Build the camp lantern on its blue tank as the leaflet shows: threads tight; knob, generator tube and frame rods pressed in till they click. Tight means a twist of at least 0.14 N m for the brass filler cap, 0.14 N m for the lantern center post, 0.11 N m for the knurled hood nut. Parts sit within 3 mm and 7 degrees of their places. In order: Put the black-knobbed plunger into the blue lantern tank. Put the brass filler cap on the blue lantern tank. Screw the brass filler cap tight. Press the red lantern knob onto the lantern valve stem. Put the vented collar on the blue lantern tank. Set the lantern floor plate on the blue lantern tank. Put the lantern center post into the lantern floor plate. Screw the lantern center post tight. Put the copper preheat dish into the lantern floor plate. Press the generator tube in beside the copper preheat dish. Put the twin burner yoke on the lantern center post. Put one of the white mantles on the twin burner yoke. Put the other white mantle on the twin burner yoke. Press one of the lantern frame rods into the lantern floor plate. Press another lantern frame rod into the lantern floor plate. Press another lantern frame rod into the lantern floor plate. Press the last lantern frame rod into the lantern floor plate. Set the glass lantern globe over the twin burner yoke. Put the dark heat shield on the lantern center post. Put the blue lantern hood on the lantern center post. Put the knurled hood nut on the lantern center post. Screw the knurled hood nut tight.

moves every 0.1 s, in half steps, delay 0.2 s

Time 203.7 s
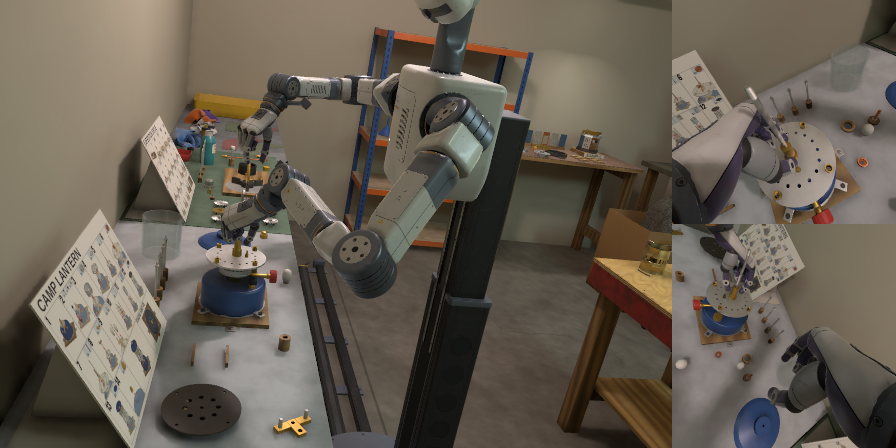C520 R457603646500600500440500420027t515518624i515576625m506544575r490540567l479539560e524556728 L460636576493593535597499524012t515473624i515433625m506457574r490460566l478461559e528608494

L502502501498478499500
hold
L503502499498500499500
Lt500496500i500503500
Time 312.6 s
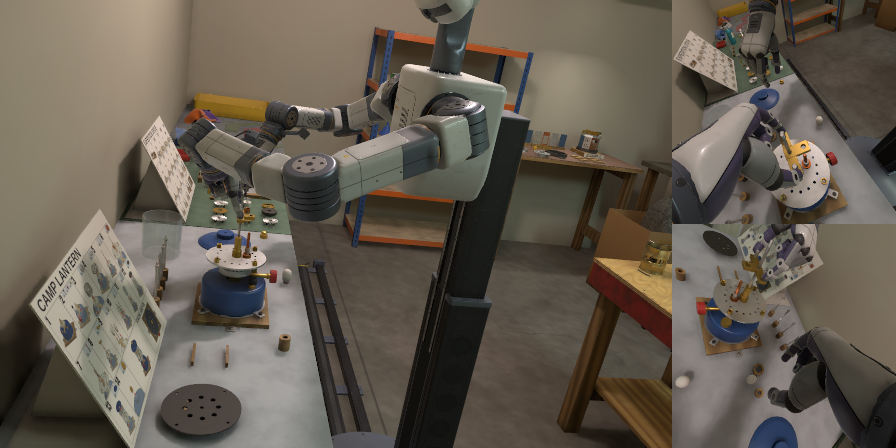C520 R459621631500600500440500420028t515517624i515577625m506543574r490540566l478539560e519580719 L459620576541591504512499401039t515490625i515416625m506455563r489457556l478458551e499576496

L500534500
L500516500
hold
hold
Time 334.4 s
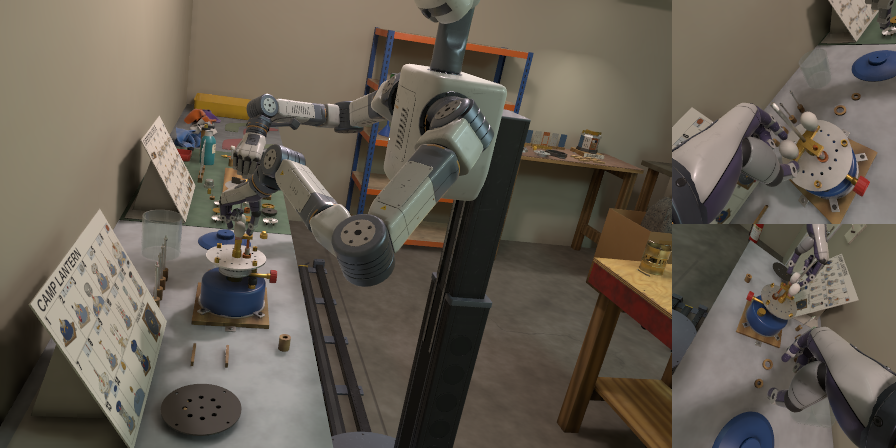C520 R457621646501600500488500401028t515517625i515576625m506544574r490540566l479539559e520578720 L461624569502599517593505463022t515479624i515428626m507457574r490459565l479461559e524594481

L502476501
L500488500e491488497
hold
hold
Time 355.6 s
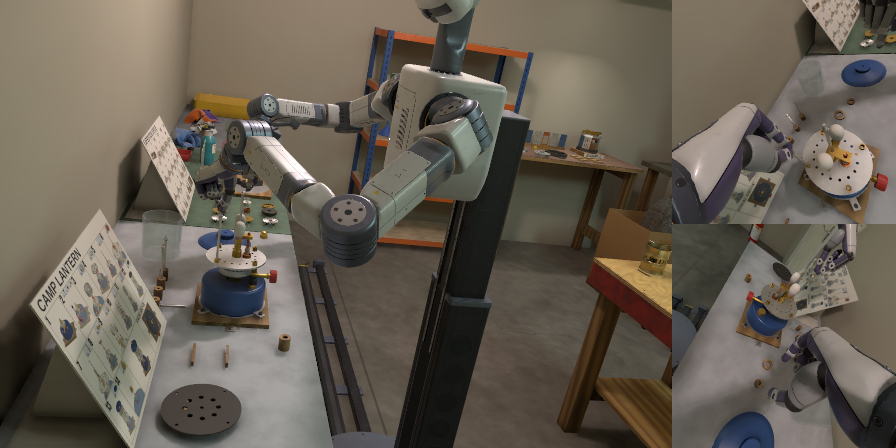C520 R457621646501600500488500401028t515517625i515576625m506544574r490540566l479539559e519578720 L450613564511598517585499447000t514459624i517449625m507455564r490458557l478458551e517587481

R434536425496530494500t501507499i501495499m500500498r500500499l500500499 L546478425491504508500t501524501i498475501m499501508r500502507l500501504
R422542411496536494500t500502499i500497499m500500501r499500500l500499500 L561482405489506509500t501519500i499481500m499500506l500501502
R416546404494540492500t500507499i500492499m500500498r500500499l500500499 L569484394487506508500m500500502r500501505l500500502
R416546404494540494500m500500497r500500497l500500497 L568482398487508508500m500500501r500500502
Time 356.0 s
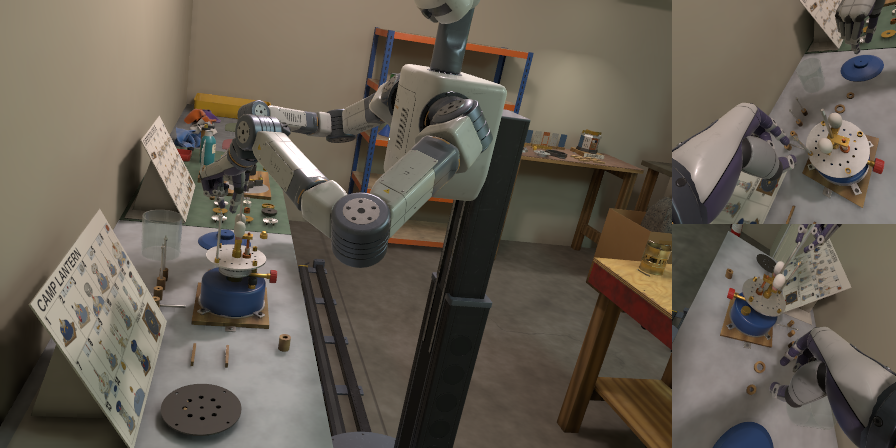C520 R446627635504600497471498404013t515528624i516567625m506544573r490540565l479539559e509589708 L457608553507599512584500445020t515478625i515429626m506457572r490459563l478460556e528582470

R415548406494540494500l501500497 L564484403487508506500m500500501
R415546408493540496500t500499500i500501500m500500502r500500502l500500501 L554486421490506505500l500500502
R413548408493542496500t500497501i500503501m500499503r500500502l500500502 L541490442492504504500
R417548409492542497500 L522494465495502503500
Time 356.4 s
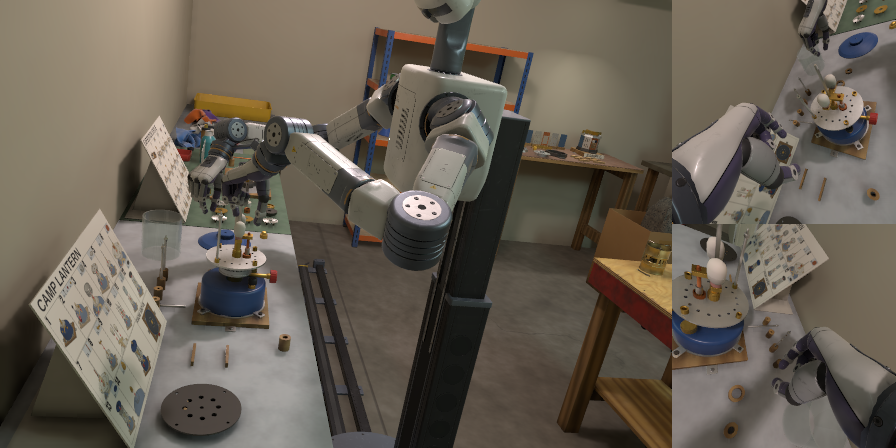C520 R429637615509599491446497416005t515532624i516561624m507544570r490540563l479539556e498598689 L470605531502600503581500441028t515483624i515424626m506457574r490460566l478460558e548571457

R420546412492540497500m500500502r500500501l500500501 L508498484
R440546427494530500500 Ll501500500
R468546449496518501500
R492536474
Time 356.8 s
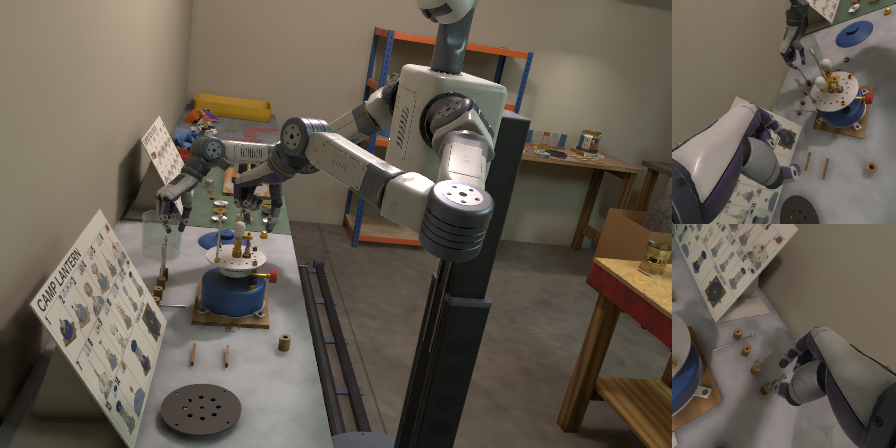C520 R412646596509598483424496435010t515529625i516565625m507543574r490540565l478539559e490602668 L475604525500600500580500440028t515483624i515424626m506457574r490460566l478461559e554567455

R501516492499504502500
hold
R499500502
hold
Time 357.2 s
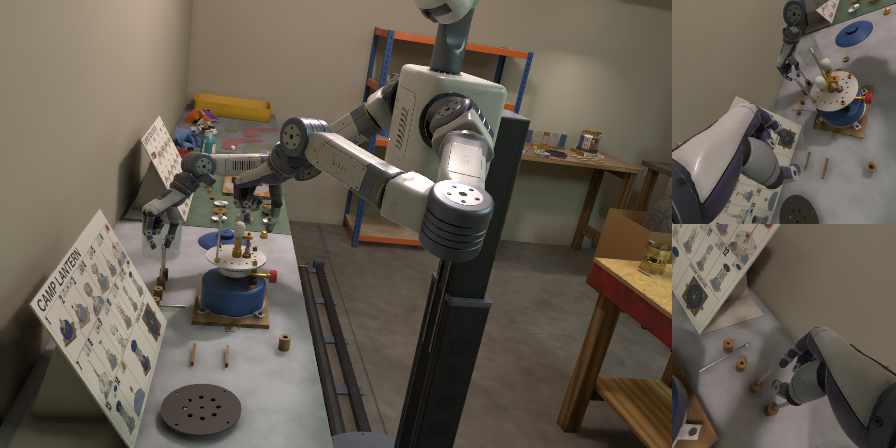C520 R410652591508598481421494439010t515529625i516565625m507543575r490540566l478539559e491604664 L475604525500600500580500440028t515483624i515424626m506457574r490460566l479460559e554567455

hold
R506512496498500499500
R512524489
R513528485499500497500
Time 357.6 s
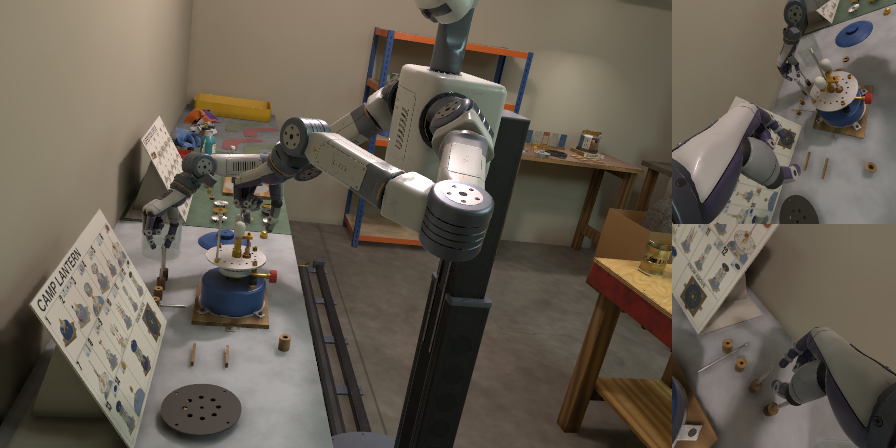C520 R410652591507598481421494439010t515529625i516565625m507543575r490540566l478539559e491604664 L474604525500600500580500440028t515483624i515424626m506457574r490460566l479460559e554567455

R511522487
R508514490498500499500
R504506495
hold
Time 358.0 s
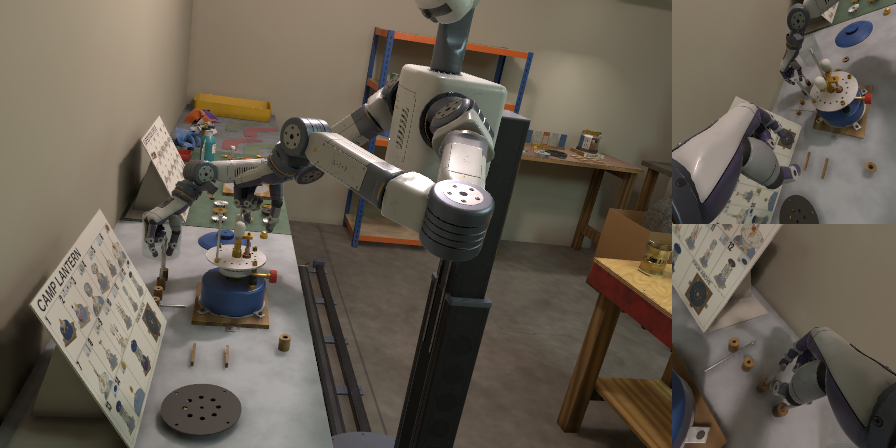C520 R412657588509598480421495439010t515529625i516565625m507543575r490540566l478539559e492606662 L475604525500600500580500440028t515483624i515424626m506457574r490460566l479460559e553567455

hold
Rt500506500i500496500
hold
Rt500506500i500495500
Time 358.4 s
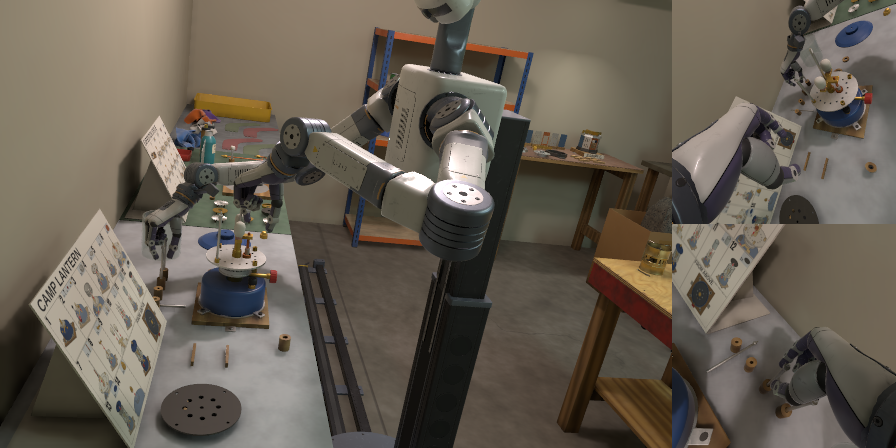C520 R412657588509597479421494439009t515530625i516564625m507543575r490540566l478539559e492606662 L475604525500600500580500440028t515483624i515424626m506457574r490460566l479460559e553567455

Rt500505500i500495500
Ri501495500
Rt500505499i501496499m500500499r500500499
Rt500501500i500499500r500500501
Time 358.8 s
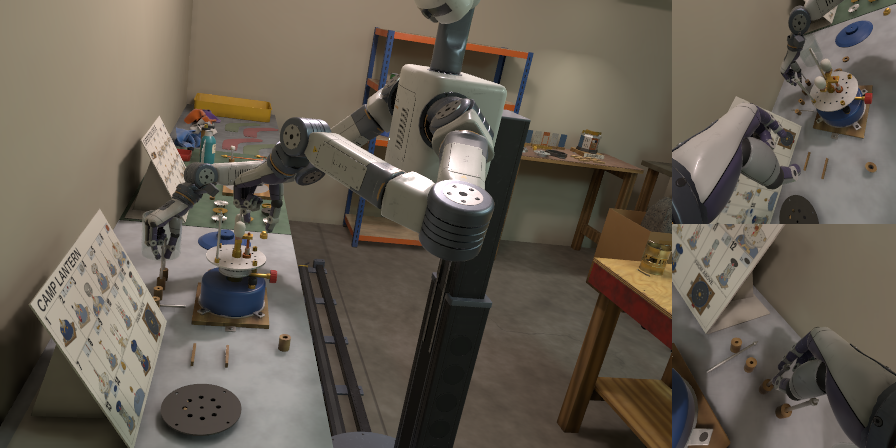C520 R412657588509597479421494439000t515537625i516558626m507543575r490540566l478539559e492606662 L475604525500600500580500440028t515483624i515424626m506457574r490460566l479460559e553567455

Ri500499500m499500500
R500486500r500500501
R500460500t500500499
R500432500i500498500
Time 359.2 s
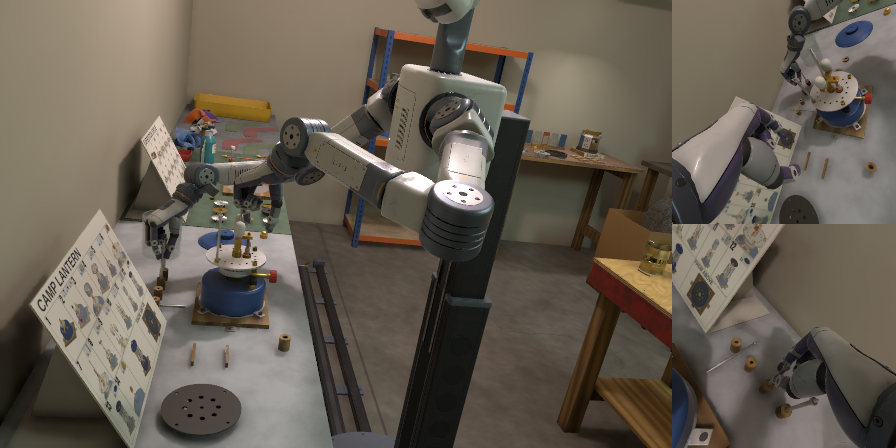C520 R413657588509597479421494439000t515537625i516557626m506543574r490540566l478539559e492606662 L475604525500600500580500440028t515483624i515424626m506457574r490460566l479460559e554567455

R502414501500498500500
R506398500500492500500
R511382499500486500500e471460524
R515368501500480500500i500499499
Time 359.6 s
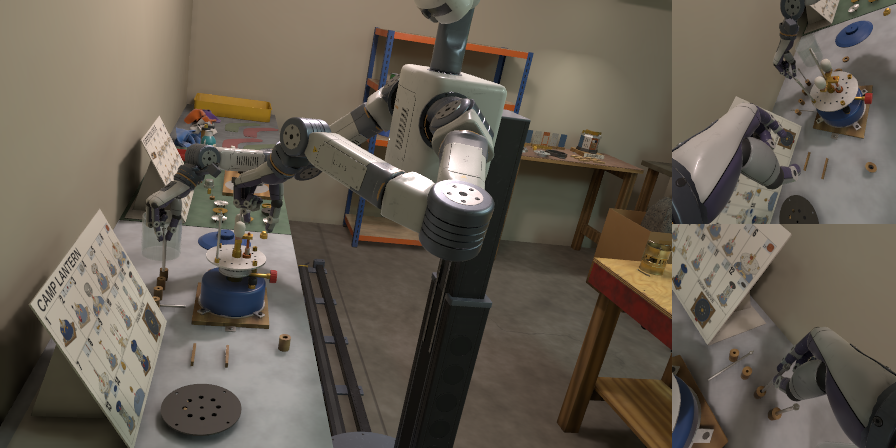C520 R413640588509597479422494438000t515537624i516556626m506543574r490540566l478539559e490602666 L475604525500600500580500440028t515483624i515424626m506457574r490460566l479460559e554567455

R519366500501478498500t500502500
R523364499501478498500
R525364500501476498500
R540370501500474500500
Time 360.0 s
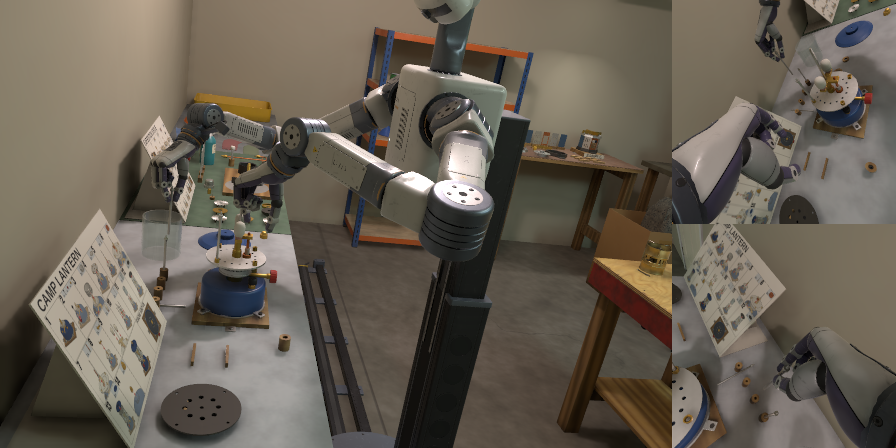C520 R417612588511598481431494427000t515537624i516556625m506543574r490540566l478539559e483592670 L475604525500600500580500440028t515483624i515424626m506457574r490460566l479460559e553567455

R565384501500472500500
R594414502501472498500
R618448501501474498500
R632482504499474497500
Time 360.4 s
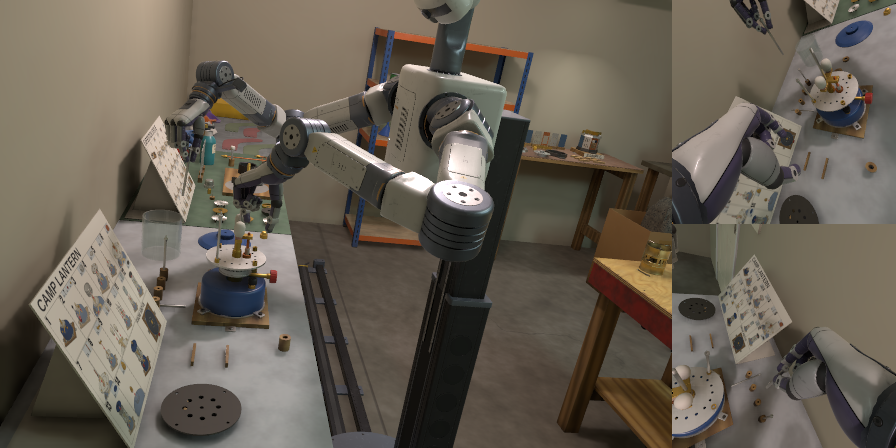C520 R430589588514598484446494416000t515537624i516556625m506543574r490540566l478539559e479584672 L474604525500600500580500440028t515483624i515424626m506457574r490460566l479460559e553567455

R634510503499474497500t500502500
R621546503501474498500
R597582501501474498500
R572608499499474496500
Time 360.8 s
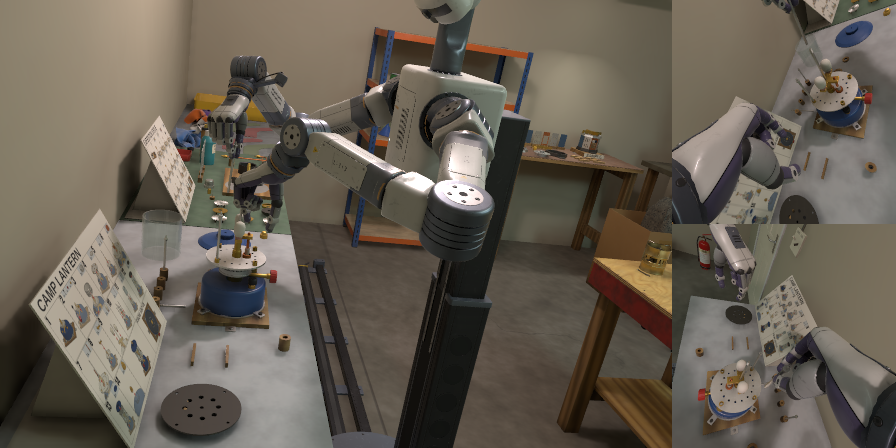C520 R456590589516598487462494408000t515538625i516556625m506543574r490540566l478539559e485590679 L475604525500600500580500440028t515483624i515424626m506457574r490460566l479460559e554567455

R551620500499478497500
R532606500500484500500
R516584501t501502499i500498500
R506550500500496500500
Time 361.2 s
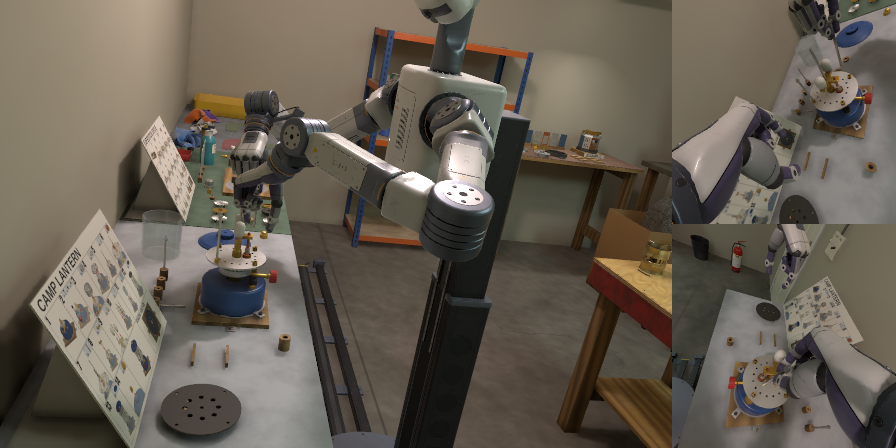C520 R468612589519598489477494403000t515538625i516556625m506543574r490540566l478539559e496600684 L475604525500600500580500440028t515483624i515424626m506457574r490460566l479460559e553567455

R500522500
Rt500501499
hold
hold
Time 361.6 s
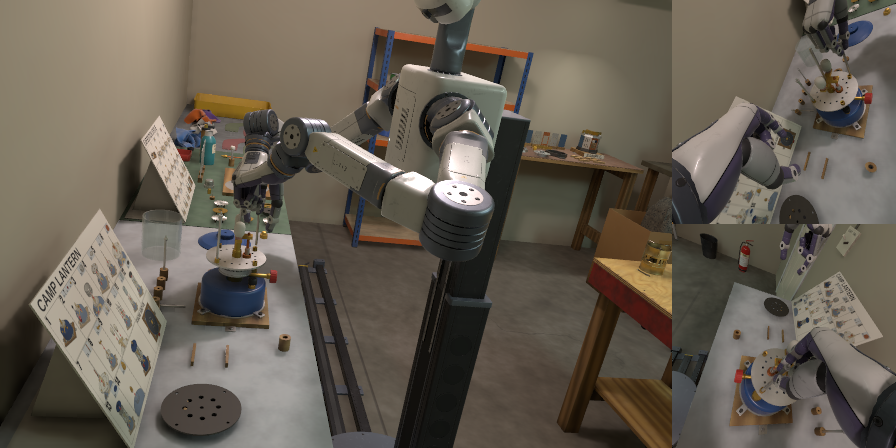C520 R469619589519598490479494402000t515538624i516556626m506543574r490540566l478539559e499603685 L475604525500600500580500440028t515483624i515424626m506457574r490460566l479460559e553567455

hold
hold
Ri500498499
Rt500502500
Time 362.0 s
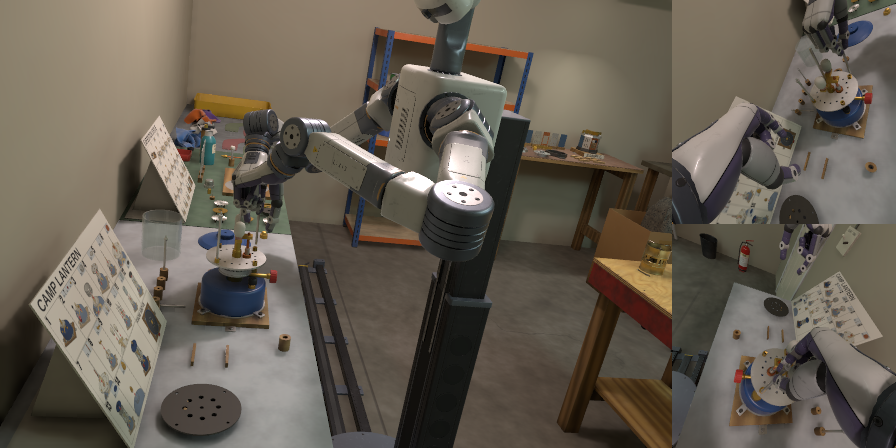C520 R469619589519598490479494402000t515537624i516556626m506543574r490540566l478539559e499602685 L475604525500600500580500440028t515483624i515424626m506457574r490460566l479460559e553567455

hold
hold
hold
hold
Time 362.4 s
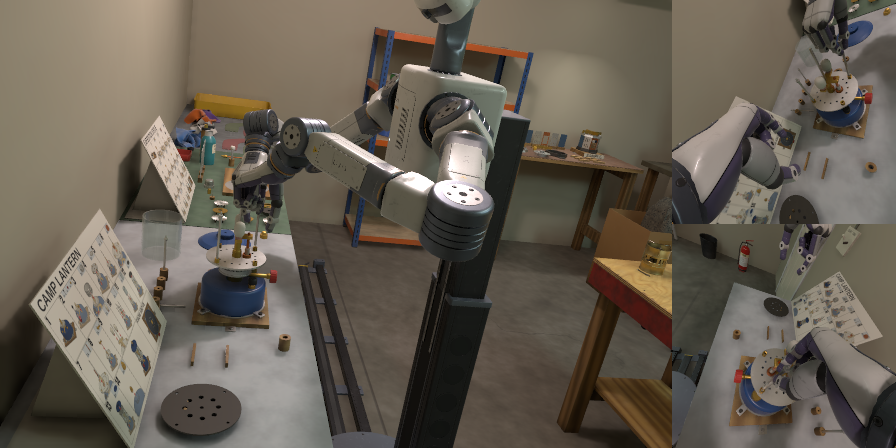C520 R469619589519598490479494402000t515537624i516556625m506543574r490540566l478539559e499602685 L475604525500600500580500440028t515483624i515424626m506457574r490460566l479460559e553567455

hold
hold
hold
R501500498503500499500
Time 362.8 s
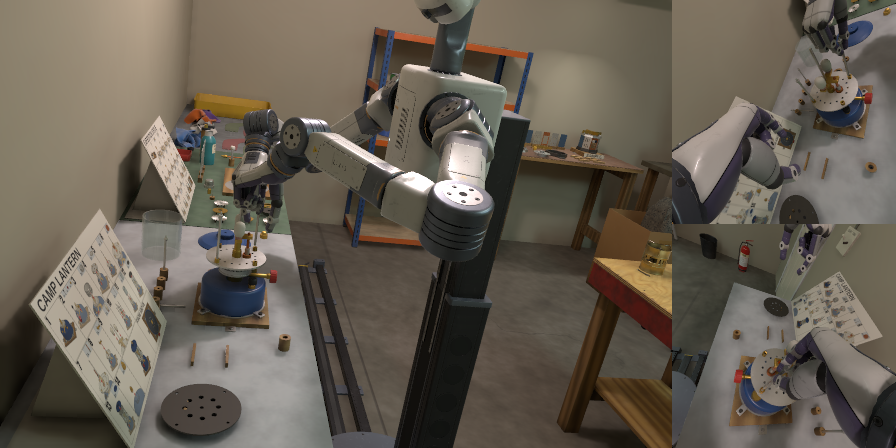C520 R469619589519598490479494402000t515537624i516556625m506543574r490540566l478539559e499602685 L475604525500600500580500440028t515483624i515424626m506457574r490460566l479460559e553567455

R501502498504500499500
R501508498504500499500
R500514500i500499500
R502516501
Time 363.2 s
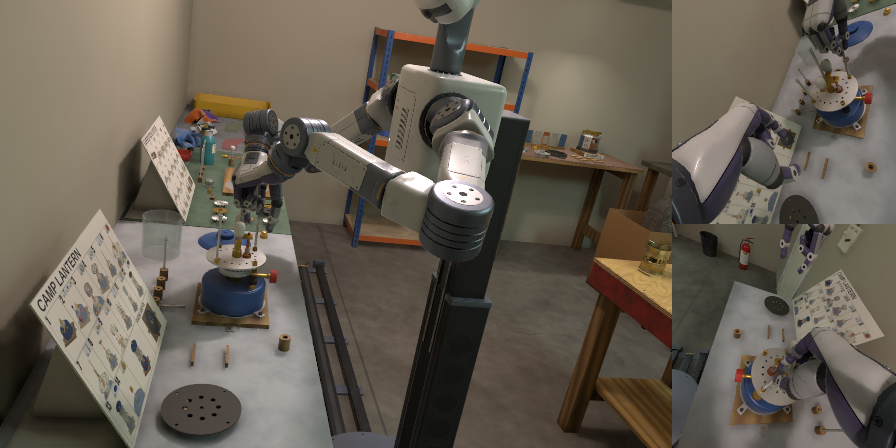C520 R469620589520598492479496402000t515537624i516556625m506543574r490540566l478539559e498602684 L475604525500600500580500440028t515483624i515424626m506457574r490460566l479460559e553567455

R502514501
R500508500
Ri500498499
Rt501502500
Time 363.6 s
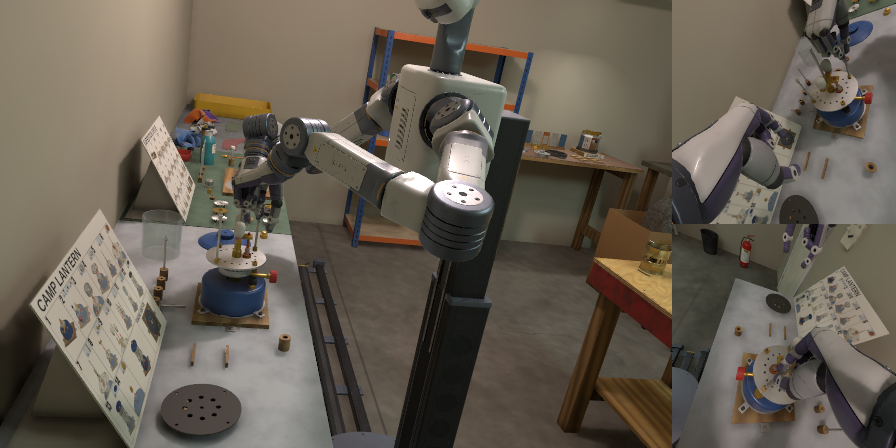C520 R469622589520598492479496402000t515538624i516556626m506543574r490540566l478539559e499603684 L475604525500600500580500440028t515483624i515424626m506457574r490460566l479460559e553567455

hold
Rt501496500i499505499
Rt500494500i499507499
Rt500493499i499507499
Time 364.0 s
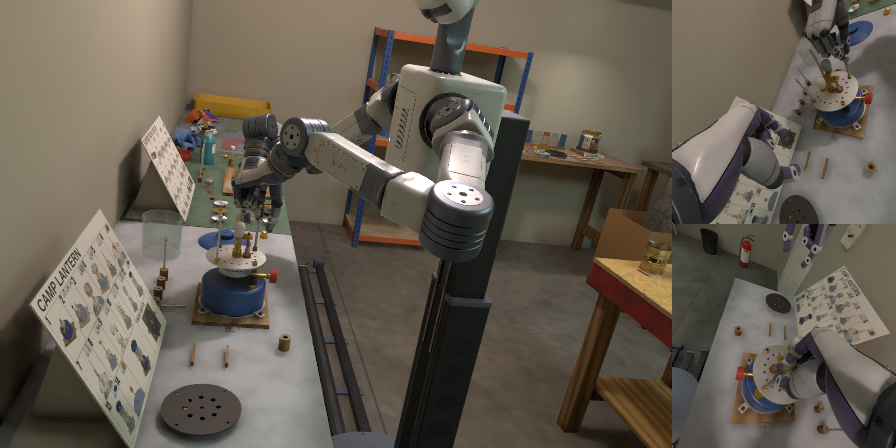C520 R469622589520598492479496402000t515537625i516557625m506543574r490540566l478539559e499603684 L475604525500600500580500440028t515483624i515424626m506457574r490460566l479460559e553567455

Rt499496500i499504501
R500498500
R500484500502500501500i500500501
R498470499504500499500
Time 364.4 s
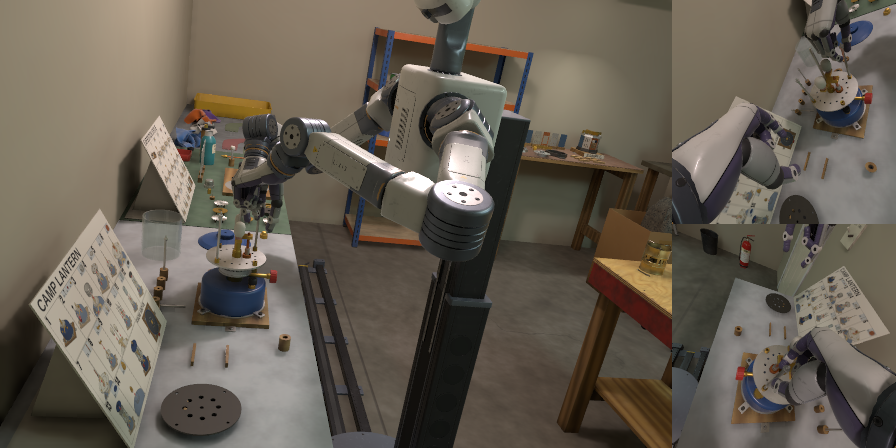C520 R469622589520598492479496402007t515531624i515563625m506544575r490540566l478539559e499603684 L475604525500600500580500440028t515483624i515424626m506457574r490460566l479460559e553567455

R498462499505498497500
R498466499
R500478500503498499500
hold
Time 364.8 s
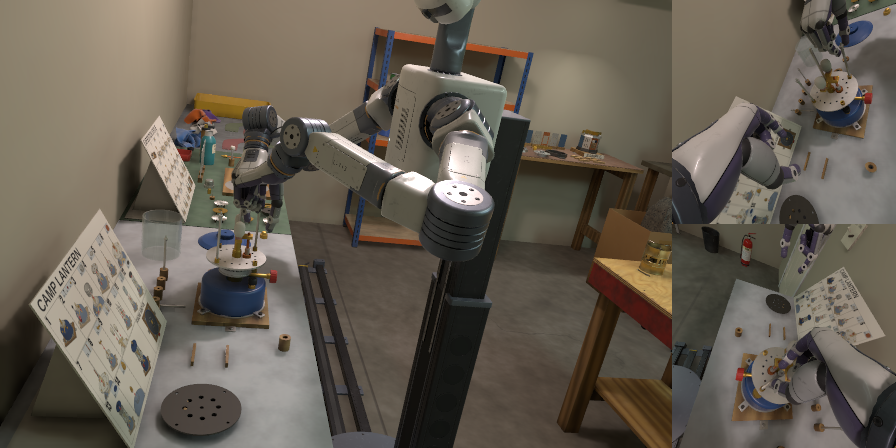C520 R469616589521598495479499402007t515531625i516562626m506543574r490540566l478539559e495600683 L475604525500600500580500440028t515483624i515424626m506457574r490460566l479460559e553567455

hold
hold
Rt500506500i500495500
hold
Rt500506500i500494500
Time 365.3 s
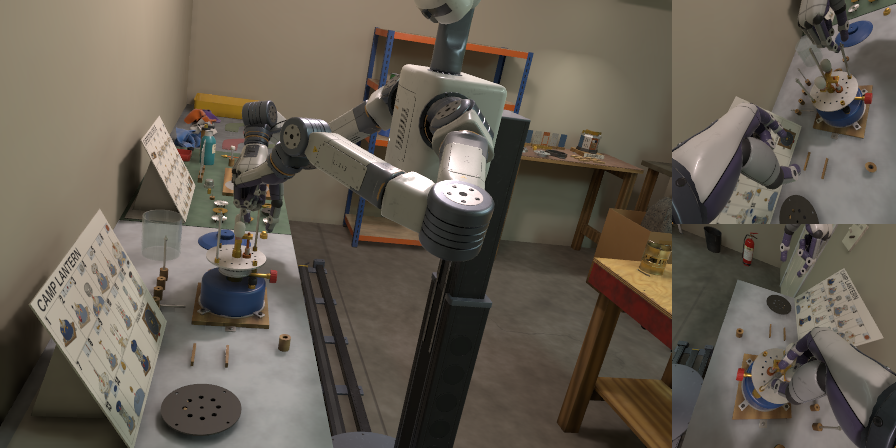C520 R469615589521598496480500402006t515532625i516562626m506543574r490540566l478539559e495600682 L475604525500600500580500440028t515483624i515424626m506457574r490460566l479460559e553567455

Rt501505500i501494500
Rt500505500i501494500
hold
Rt500505498i501495498m501500499r500500499
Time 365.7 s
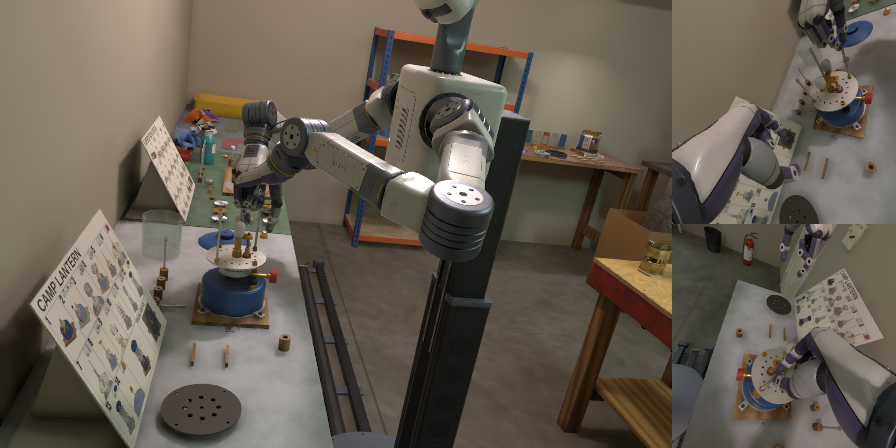C520 R469615589521598496480500402000t515538625i516555626m506543574r490540566l478539559e495600682 L475604525500600500580500440028t515483624i515424626m506457574r490460566l479460559e553567455

Rt501508497i501492497m501500497r500500497l501501498
R498502499
R498508499t501511497i501489497m500500497r500500497l501500497
R498516499t501512496i502489496m500500497r500500497l500500498
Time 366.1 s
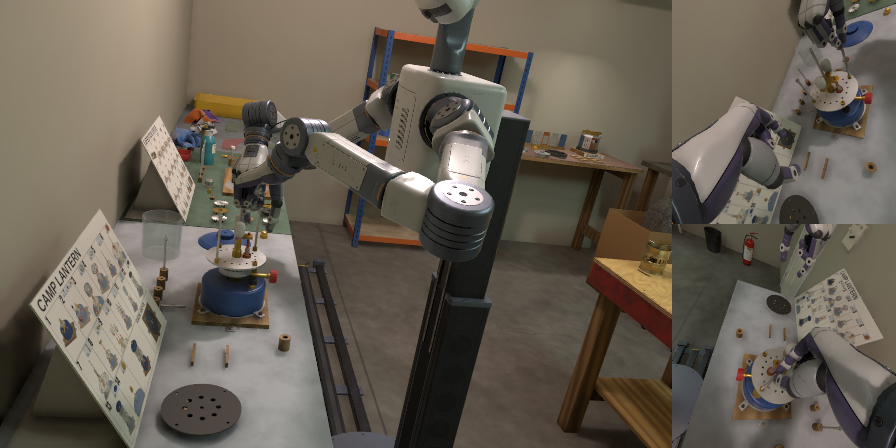C520 R469615589521598496480500402000t515539624i516554626m507543572r490540564l479540558e495600682 L475604525500600500580500440028t515483624i515424626m506457574r490460566l479460559e553567455

R500524500i502488496m500500497r500500497l500500498
R499530502m500500497r500500497l500500498
R499528502t501511497i502490497m500500497r500500497l500501498
R499526502t501509497i502492497m500500497r500501498l500501498
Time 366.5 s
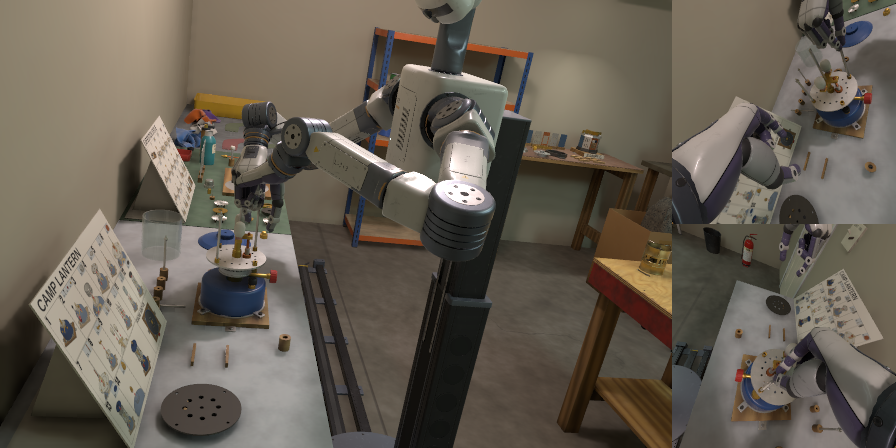C520 R469615588520598495480499402000t515539624i516552626m507544568r491540561l479540555e495600682 L475604525500600500580500440028t515483624i515424626m506457574r490460566l479460559e553567455

R499516502
R499504502
R499494502t500510497m500501500r499502500
R499486502t500512497i500493497
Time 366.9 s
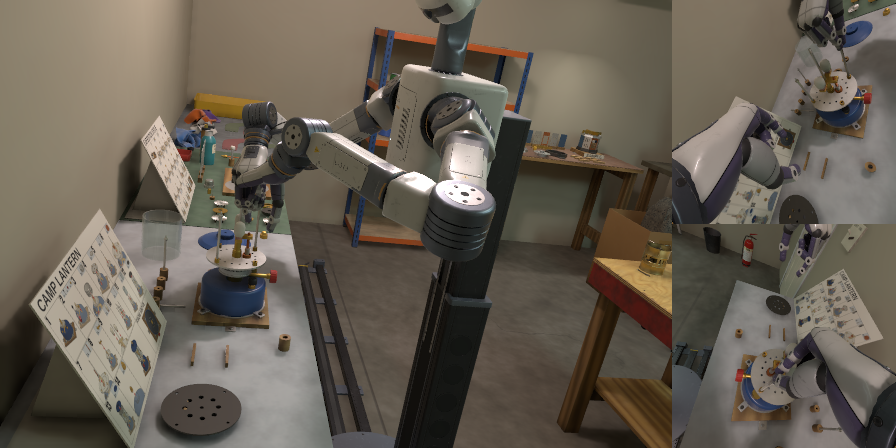C520 R469615588521598495480500402000t515538625i518551625m507544566r491541559l479541553e495600682 L475604525500600500580500440028t515483624i515424626m506457574r490460566l479460559e554567455

R497484501t501513496i500492496m500501499r499501499l500500499
Rt502513496m500500498r500501498l500501499
Rt501504499i499504501m500500499r500500499
Rm500499504r500499503l501499503
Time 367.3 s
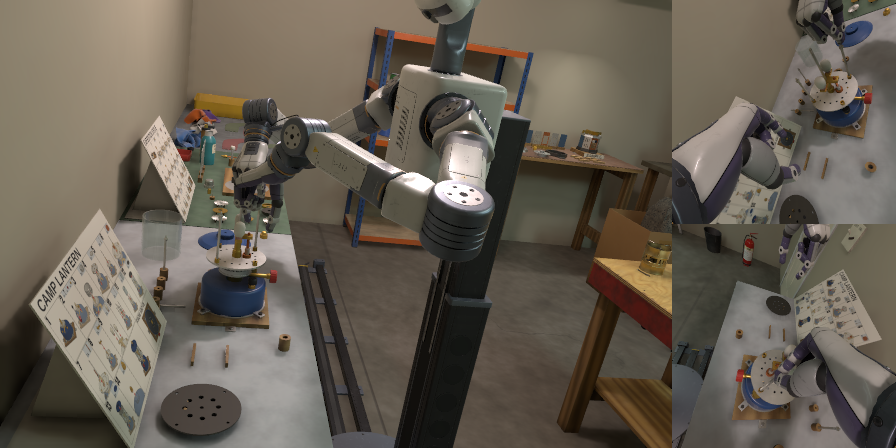C520 R469613589521598496480500402000t513540625i517546624m507545565r490542558l478541553e494599682 L475604525500600500580500440028t515483624i515424626m506457574r490460566l479460559e553567455

Rm500499506r500498505l501498505
R502500501m500499507r500499506
Rm500500505r500499504l500499504
R502500501r500500503
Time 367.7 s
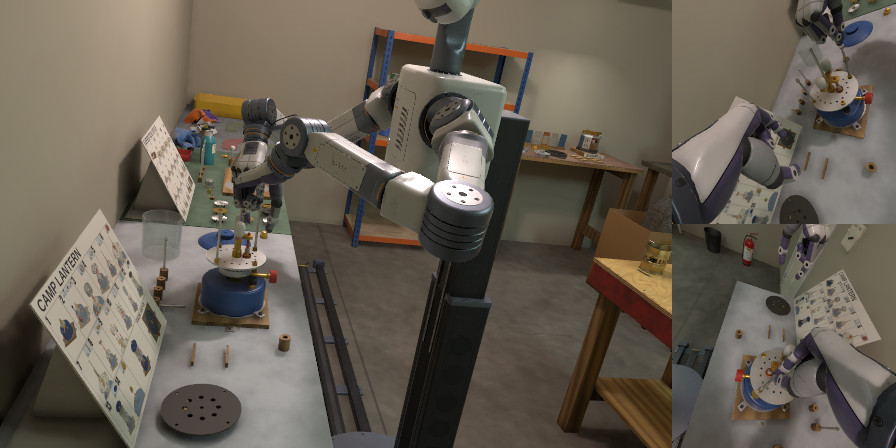C520 R468613589521598496480500402000t513539625i517549625m507543570r490541562l479539557e494599682 L475604525500600500580500440028t515483624i515424626m506457574r490460566l479460559e553567455

Rm500500502
Rl500500501
Rt502504500i500502501r500500501
hold
Rt502504499i500502501
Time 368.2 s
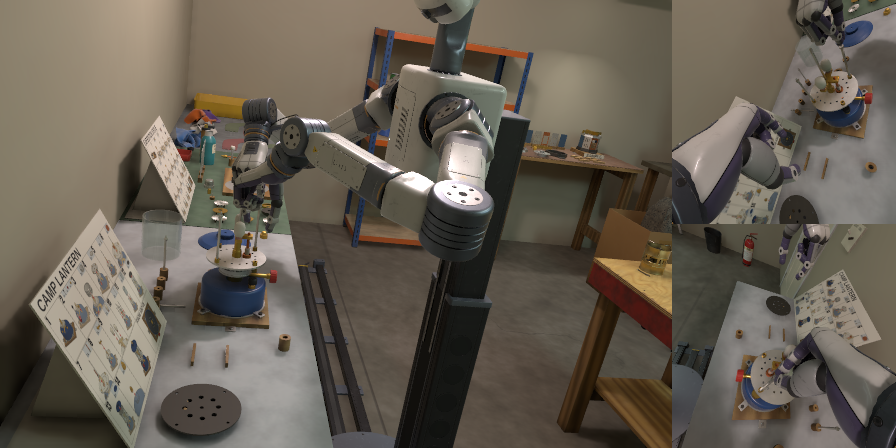C520 R469613589521598496480500402000t513538625i517549625m507543574r490541565l478539559e494599682 L475604525500600500580500440028t515483624i515424626m506457574r490460566l479460559e553567455

Rt502506498i500498499
Rt502506498m500500499r500500499l500500499
Rt502507498i501495498m500500498r500500498l501500498
R491502503500504500500t502505498i501497499
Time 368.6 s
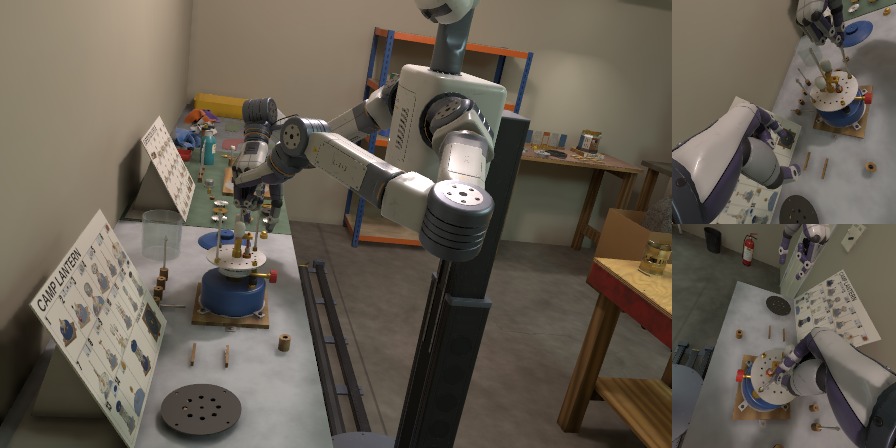C520 R469613589521598496480500402000t513541625i517551625m507543574r490540566l478539559e494599682 L475604525500600500580500440028t515483624i515424626m506457574r490460566l479460559e553567455

R477502507500512500500t502498499i500504500m499500500r500500499l501500500
R451514515499522502500t501488500i498513501m500500502r500500501l500500501
R422538525497534501500t501486500i498515500r500500502l500500502
R403560533497542501500
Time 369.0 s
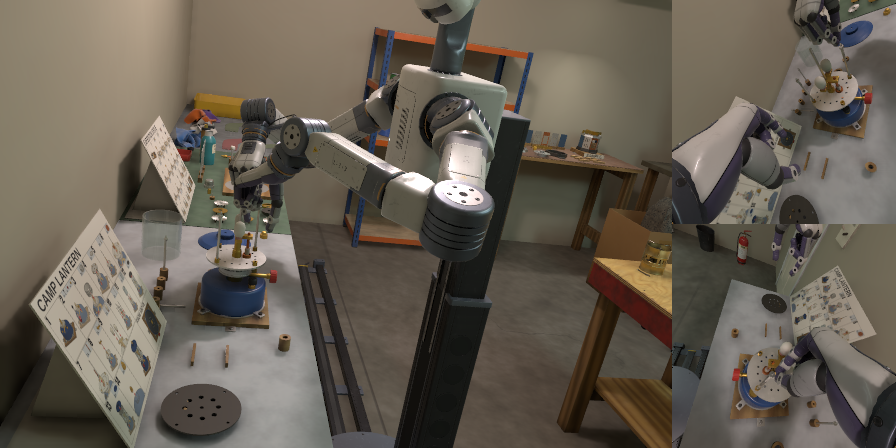C520 R464614590520598494472500404000t514539624i517555625m506543573r490540564l479539558e494599683 L475604525500600500580500440028t515483624i515424626m506457574r490460566l479460559e553567455

R391568535497548503500i499505500
R391568535497548503500
R394566534499548504500
R391568535499550504500t500501500
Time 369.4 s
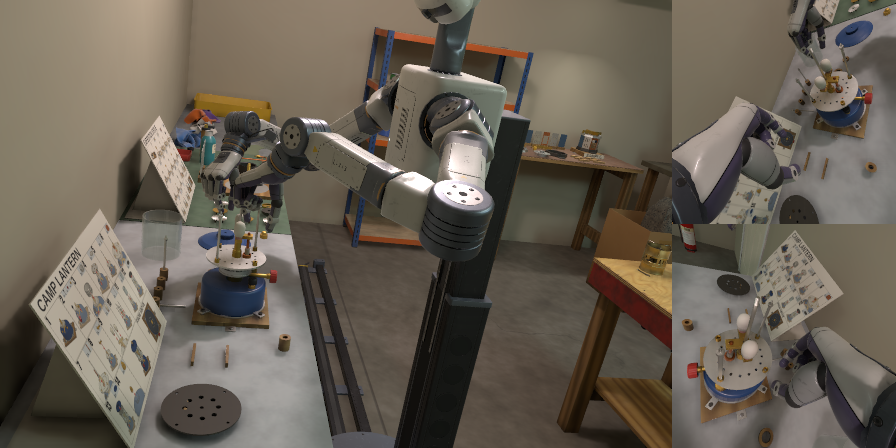C520 R442627597517598486443498418011t515528624i515566626m507543574r490540566l479539560e498602684 L475604525500600500580500440028t515483624i515424626m506457574r490460566l479460559e553567455

R392568533498548506500
R394568532498548506500
R399564530501546504500
R422558520501536504500
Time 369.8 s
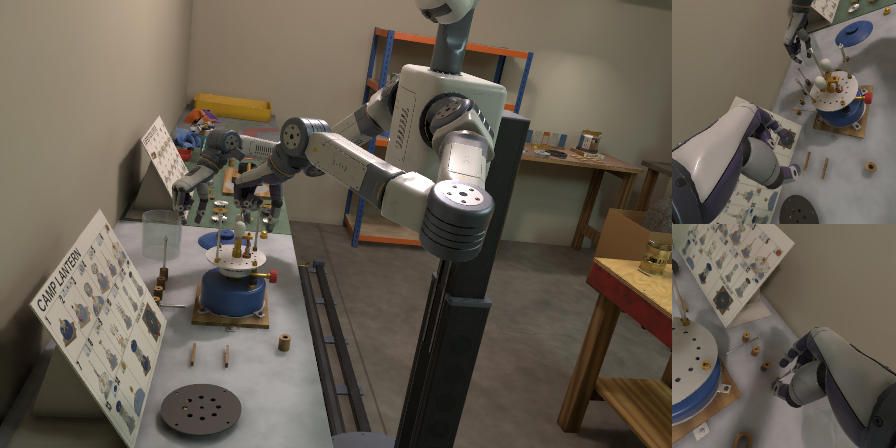C520 R420641603509598480419496442011t515529624i515566626m507543574r490540566l479539560e498605679 L475604525500600500580500440028t515483624i515424626m506457574r490460566l479460559e553567455

R457552502501522504500
R485538493
hold
hold
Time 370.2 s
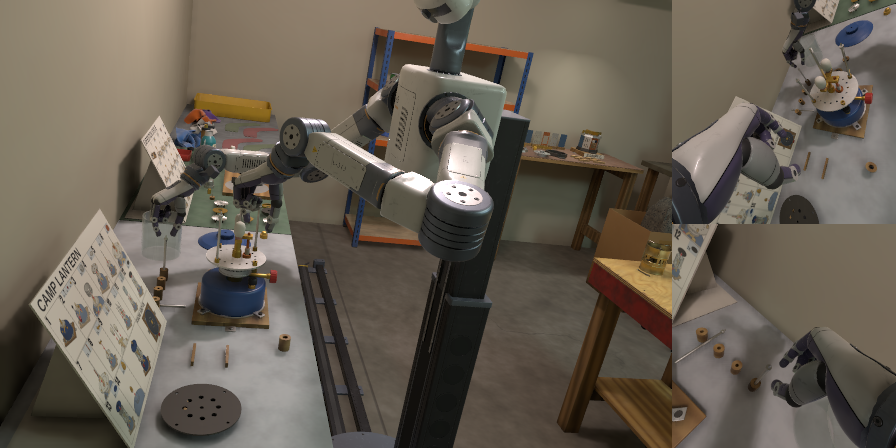C520 R409652605504598479410494457010t515529624i515566626m507543574r490540566l479539560e497607672 L474604525500600500580500440028t515483624i515424626m506457574r490460566l479460559e553567455

R500500500
hold
R502508494
R504518487498500499500
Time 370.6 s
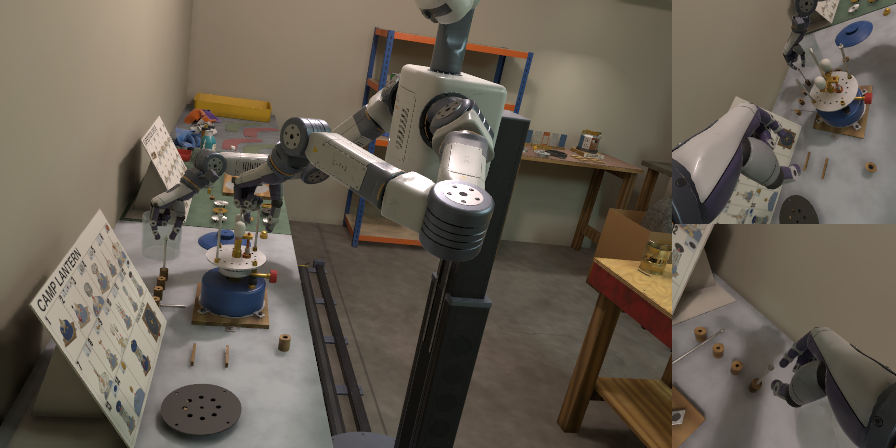C520 R409652605503598479410494457010t515529624i515566626m507543574r490540566l479539560e497607672 L475604525500600500580500440028t515483624i515424626m506457574r490460566l479460559e553567455

R508526484
R508526482498500499500
R505518485
R503508492
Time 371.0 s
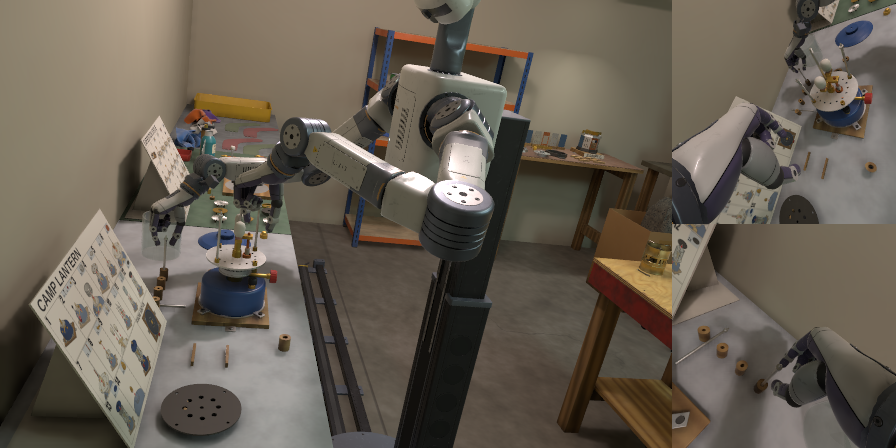C520 R410657602504598478410494457010t515529624i515566626m507543574r490540566l479539560e498609670 L475604525500600500580500440028t515483624i515424626m506457574r490460566l479460559e553567455

hold
hold
hold
hold
hold
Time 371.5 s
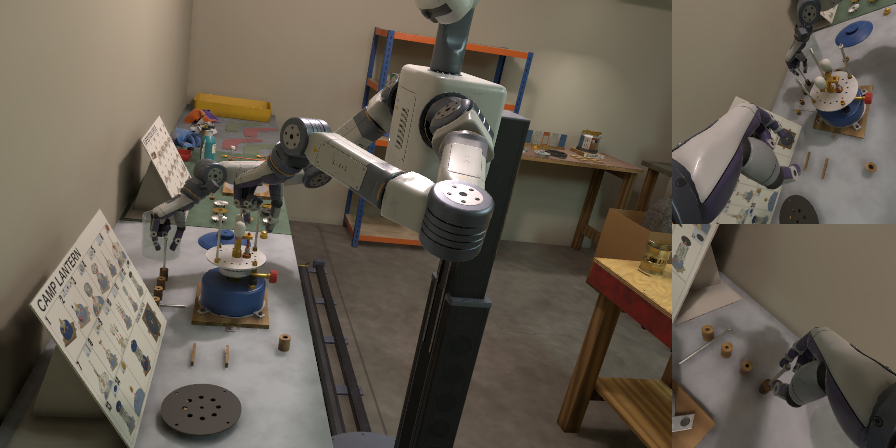C520 R410658601504598478410494457010t515529624i515566626m507543574r490540566l479539560e498609669 L475604525500600500580500440028t515483624i515424626m506457574r490460566l479460559e553567455

R498500499
hold
R498500499
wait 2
Rt500503500i500496500
hold
Ri500495500
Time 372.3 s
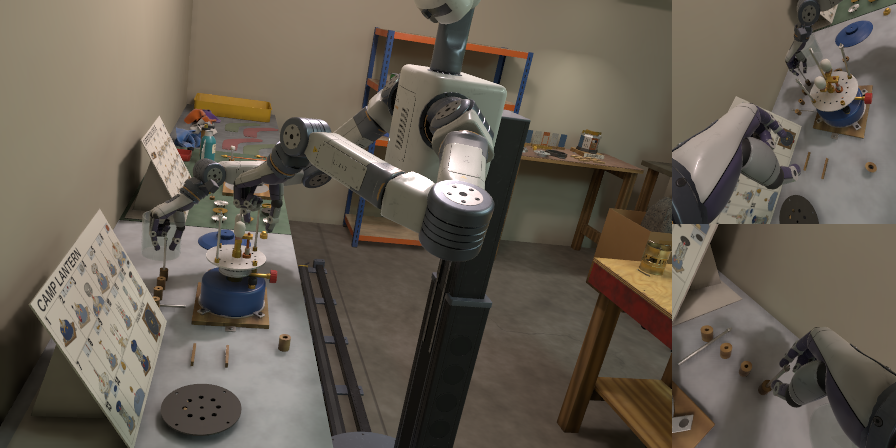C520 R410658601504598478410494457010t515529624i515566626m507543574r490540566l479539560e498609669 L475604525500600500580500440028t515483624i515424626m506457574r490460566l479460559e553567455

Rt500503500i501495500
hold
Rt500503501
Rt500503501i500498500
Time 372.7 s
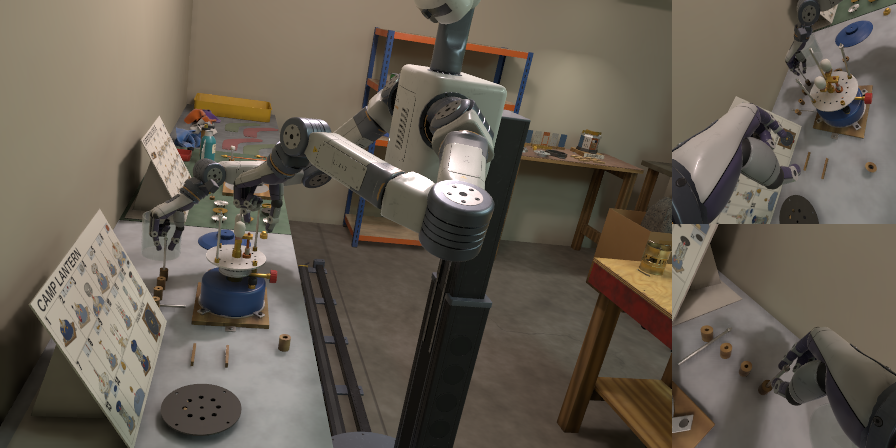C520 R410658601504598478410494457004t515533624i516560626m507543574r490540566l479539560e498609669 L475604525500600500580500440028t515483624i515424626m506457574r490460566l479460559e553567455

Rt500504500
Rt500504499i500495499r500500499l500500499
Rt500502500i500499500r500499500l500501500
R500494500i500499500r500500501l501500500
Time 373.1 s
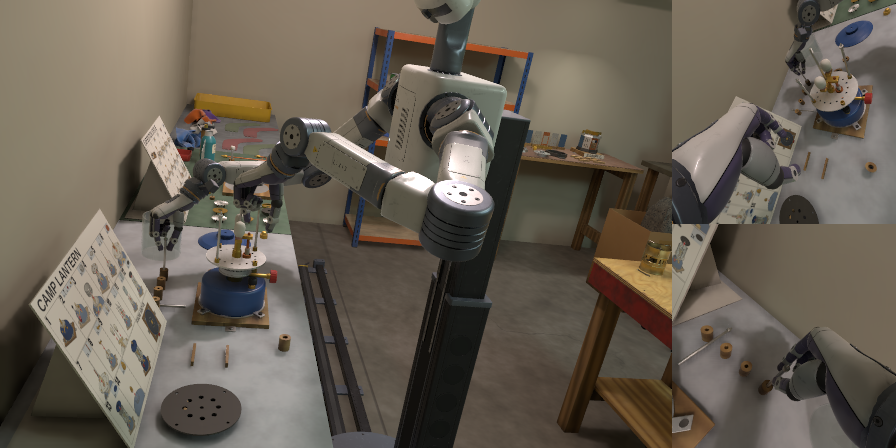C520 R410658601504598478410494457000t515537625i516557626m507543574r490540566l479539560e498609669 L475604525500600500580500440028t515483624i515424626m506457574r490460566l479460559e553567455

R500474500r500500501l500500501
R498448499
R500424500
R500410500501498498500t500501499
